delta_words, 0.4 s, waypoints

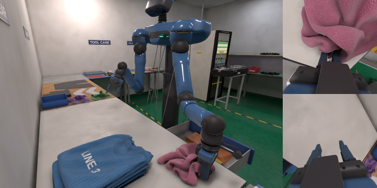R -230 313 1053, -36 87 -35, -92 -38 1, 61. L 257 481 461, 0 100 0, 66 1 75, 19. Base. Camera 1278, 0 29 96, 100 1 0

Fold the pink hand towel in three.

R right 0 L right 5 down 2 away 6 tipaway 0 close 12 B500500500
